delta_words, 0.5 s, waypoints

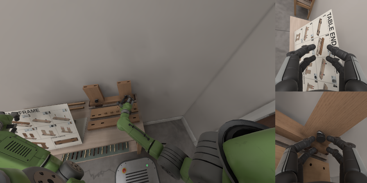R -85 629 465, 1 28 96, 76 -63 18, 30, tips 18 -23 146, 18 23 147, -18 22 146, -18 -22 146. L -601 426 166, -61 71 35, -2 -46 89, 29, tips 18 23 147, 18 -23 147, -18 -23 147, -18 22 146. Base. Camera 1557, 0 75 66, 100 0 0

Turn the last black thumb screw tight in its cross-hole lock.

R right 6 up 12 away 2 tipaway 12 ccw 2 tipright 47 open 1t500500500i500500500m500498499r500500500 L near 1 tipaway 0 open 1t500500500i500500501m500501499r500500500 B500500500
